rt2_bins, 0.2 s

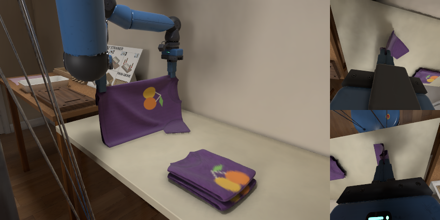R 288 76 975, 0 0 -100, 0 100 0, 4. L 670 77 973, 0 -1 -100, 0 -100 1, 4. Base. Camera -163 -684 1199, 68 65 -34, 70 -72 1

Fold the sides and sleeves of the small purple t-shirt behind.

0 129 119 128 128 128 136 246 128 132 128 128 128 137 243 128 128 128
